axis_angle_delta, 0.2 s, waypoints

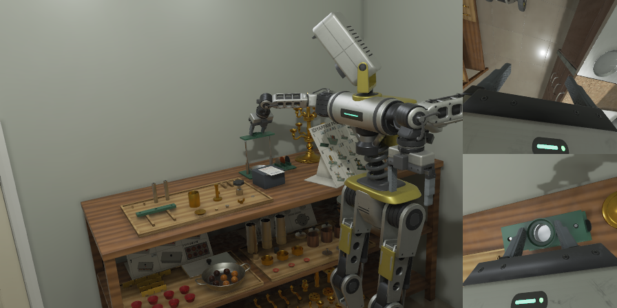R 112 -735 224, 0 -57 -82, -100 1 -1, 58. L 286 442 299, 0 0 -100, 0 100 0, 110. Base. Camera 1155 1269 774, -39 -88 -28, -90 43 -9

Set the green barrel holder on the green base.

right position: 0.0 0.0 -0.3; rotation: -0.85 -0.06 -0.53 0.1; gripper: 4.8
left position: 0.0 0.1 0.0
base: 0.0 0.0 0.0
